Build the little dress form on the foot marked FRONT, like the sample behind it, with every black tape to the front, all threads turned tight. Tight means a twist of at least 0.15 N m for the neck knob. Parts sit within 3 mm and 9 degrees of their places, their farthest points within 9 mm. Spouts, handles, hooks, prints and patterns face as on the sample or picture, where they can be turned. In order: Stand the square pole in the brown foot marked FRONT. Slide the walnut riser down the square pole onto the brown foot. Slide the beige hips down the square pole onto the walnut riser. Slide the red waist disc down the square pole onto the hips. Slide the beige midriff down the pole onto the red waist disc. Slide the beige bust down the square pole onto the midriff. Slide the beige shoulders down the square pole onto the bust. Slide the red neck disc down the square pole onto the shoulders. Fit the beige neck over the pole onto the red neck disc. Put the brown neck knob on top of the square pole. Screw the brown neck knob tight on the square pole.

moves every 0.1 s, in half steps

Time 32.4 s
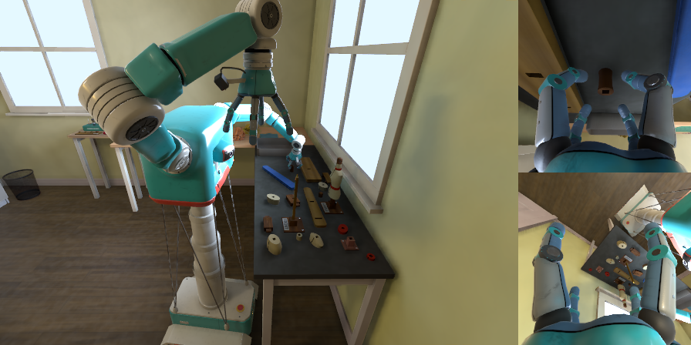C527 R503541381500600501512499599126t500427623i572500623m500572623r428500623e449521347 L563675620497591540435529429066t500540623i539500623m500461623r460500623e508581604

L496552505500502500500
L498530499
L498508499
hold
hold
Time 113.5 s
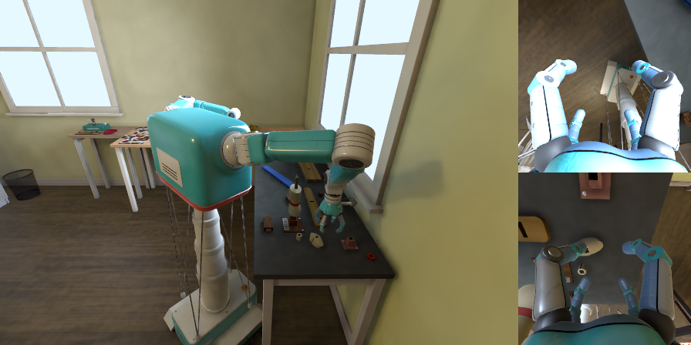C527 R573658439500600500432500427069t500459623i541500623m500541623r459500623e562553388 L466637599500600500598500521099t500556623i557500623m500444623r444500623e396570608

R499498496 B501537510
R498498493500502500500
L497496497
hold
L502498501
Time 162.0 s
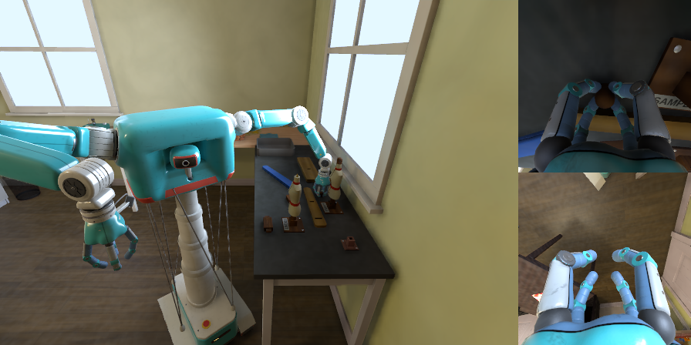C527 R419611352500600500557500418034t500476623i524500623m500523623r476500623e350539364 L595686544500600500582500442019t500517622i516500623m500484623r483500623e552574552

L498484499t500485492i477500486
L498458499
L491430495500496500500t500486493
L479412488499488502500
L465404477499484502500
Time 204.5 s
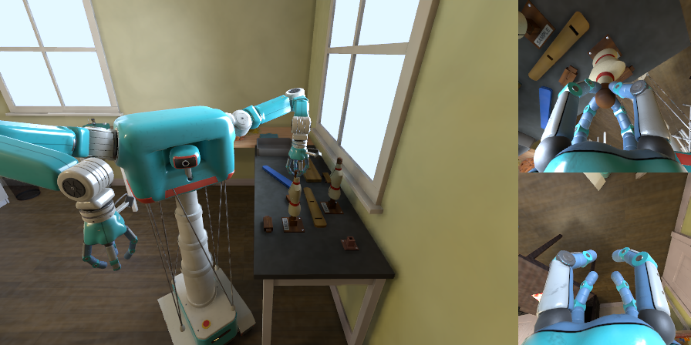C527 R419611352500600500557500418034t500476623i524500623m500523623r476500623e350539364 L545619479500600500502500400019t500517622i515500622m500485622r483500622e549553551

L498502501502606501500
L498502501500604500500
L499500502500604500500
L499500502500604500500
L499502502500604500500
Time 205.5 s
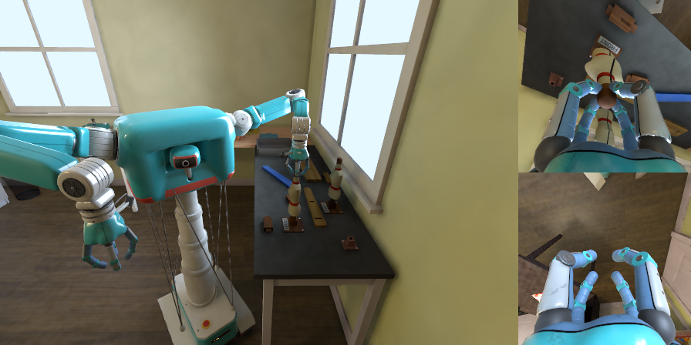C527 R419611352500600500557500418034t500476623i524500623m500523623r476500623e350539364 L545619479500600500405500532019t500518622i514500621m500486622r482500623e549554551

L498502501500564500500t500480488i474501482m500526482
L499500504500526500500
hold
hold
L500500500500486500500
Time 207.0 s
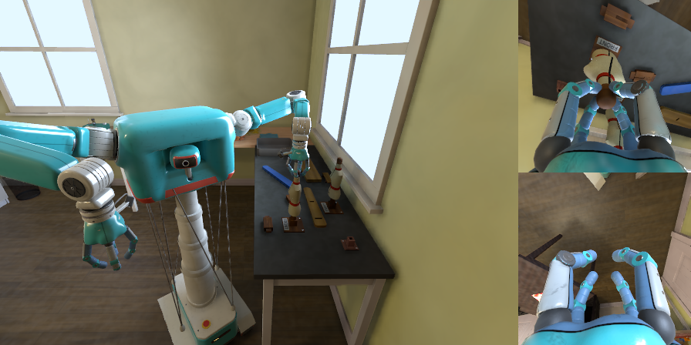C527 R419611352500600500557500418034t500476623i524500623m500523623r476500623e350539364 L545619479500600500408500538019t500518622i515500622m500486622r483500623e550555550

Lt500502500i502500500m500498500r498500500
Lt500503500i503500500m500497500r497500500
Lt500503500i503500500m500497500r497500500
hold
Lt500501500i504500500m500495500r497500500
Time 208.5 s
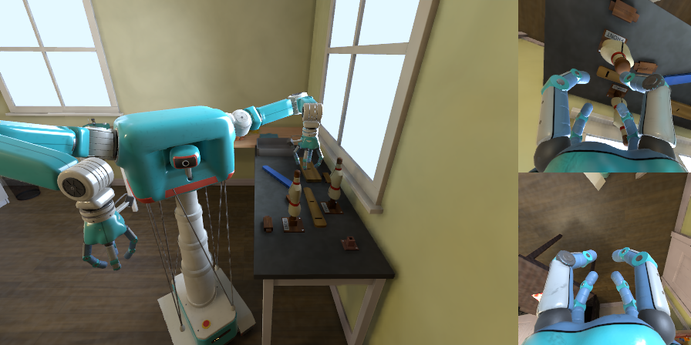C527 R419611352500600500557500418034t500476623i524500623m500523623r476500623e350539364 L556604473500600500408500538060t500537623i536500623m500464623r464500623e552556546

L580482452
L577484456
L564488464
L547490474
L525492486
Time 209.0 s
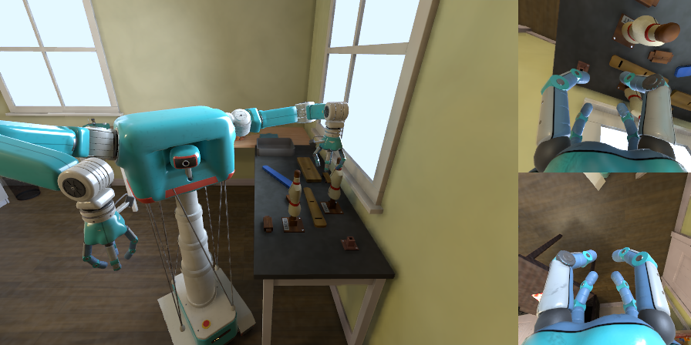C527 R419611352500600500557500418034t500476623i524500623m500523623r476500623e350539364 L573601463500600500407500537060t500537623i536500623m500464623r463500623e558564532

hold
L499498502500500500500
hold
hold
hold
hold
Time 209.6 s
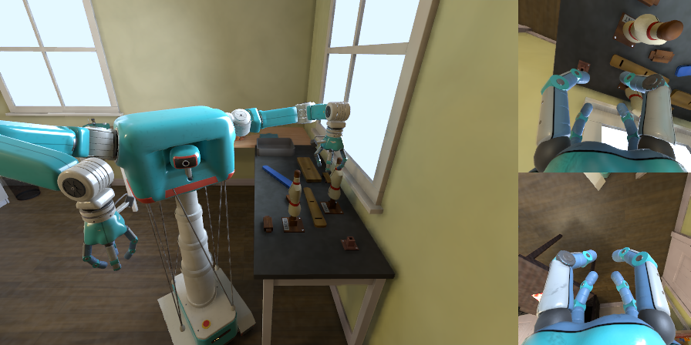C527 R419611352500600500557500418034t500476623i524500623m500523623r476500623e350539364 L573601462500600500407500538060t500537623i536500623m500464623r463500623e559564531

hold
hold
hold
hold
hold
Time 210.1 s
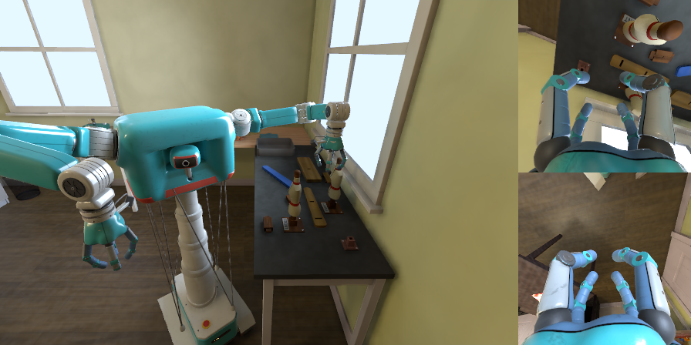C527 R419611352500600500557500418034t500476623i524500623m500523623r476500623e350539364 L573601462500600500407500538060t500537623i536500623m500464623r463500623e559564531

done
